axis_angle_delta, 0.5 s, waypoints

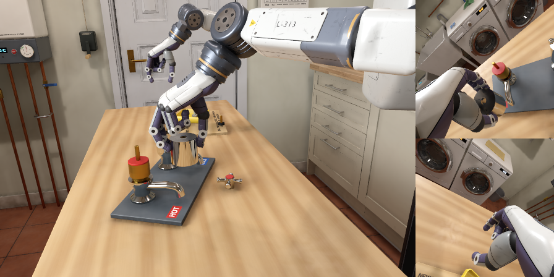R 760 -75 183, 3 3 -100, 98 21 3, 30, tips 15 15 124, 15 78 125, 6 44 74, -10 40 66, -21 39 60. L 529 403 151, 0 0 -100, -94 -35 0, 45, tips 15 -15 125, 24 -76 125, 6 -75 125, -10 -41 57, -22 -41 52. Base. Camera 340 941 368, 24 -91 -35, -97 -24 -4

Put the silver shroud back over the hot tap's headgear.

right position: 0.0 0.0 0.0; thumb: 0.0 0.0 0.0; index: 0.1 0.0 0.0; middle: 0.0 0.0 0.0; ring: 0.0 0.0 0.0; little: 0.0 0.0 -0.1
left position: 10.2 -1.2 2.2; rotation: 0.10 0.02 -0.99 4.0; gripper: 3.0; thumb: 0.1 -1.6 -0.2; index: -0.1 0.8 -0.1; middle: 0.0 0.8 -0.2; ring: -0.1 -0.2 -0.1; little: 0.0 -0.1 -0.2
base: 0.0 0.0 0.0
